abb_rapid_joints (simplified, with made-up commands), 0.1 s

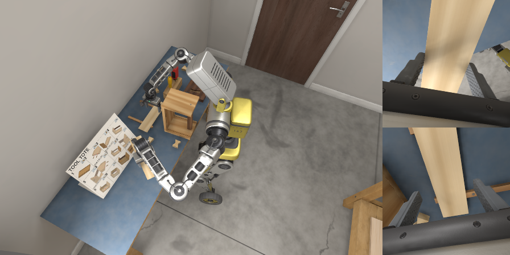R joints 101 27 -125 84 -75 62 -23, 496 -157 82, -1 0 -100, 96 -29 -1, 90. L joints 78 64 -69 110 -92 101 -9, 412 298 203, 0 0 -100, -80 -60 0, 71. Torso joints 447. Base. Camera 116 809 1473, 6 -52 -85, -99 -15 3
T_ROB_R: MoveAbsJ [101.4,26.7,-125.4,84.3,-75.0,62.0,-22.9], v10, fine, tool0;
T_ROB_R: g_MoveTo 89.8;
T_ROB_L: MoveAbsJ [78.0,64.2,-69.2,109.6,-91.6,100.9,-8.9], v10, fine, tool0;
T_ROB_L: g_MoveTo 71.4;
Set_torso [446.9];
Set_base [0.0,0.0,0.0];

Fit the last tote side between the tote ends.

T_ROB_R: MoveAbsJ [100.1,26.4,-125.7,83.9,-75.8,60.9,-22.7], v150, fine, tool0;
T_ROB_L: MoveAbsJ [78.0,64.2,-69.2,109.6,-91.6,100.8,-8.8], v10, fine, tool0;
T_ROB_L: g_MoveTo 61.5;
